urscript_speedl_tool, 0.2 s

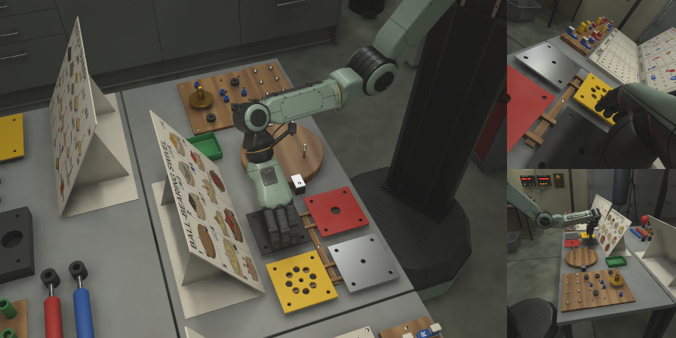R 46 1022 748, 4 100 1, 31 0 -95, 115, tips 20 -24 142, 27 136 143, 5 136 144, -16 137 139. Base. Camera 1071, -1 75 66, 100 2 0

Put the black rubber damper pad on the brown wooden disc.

speedl(in_tool([0.009, 0.004, 0.028, 0.00, 0.00, -0.04]), a=5)
rq_move(0)
set_thumb([0.000, 0.000, 0.000])
set_index([0.000, 0.000, 0.000])
set_middle([0.000, 0.000, 0.000])
set_ring([0.000, 0.000, 0.000])
set_base([0.000, 0.000, 0.00])
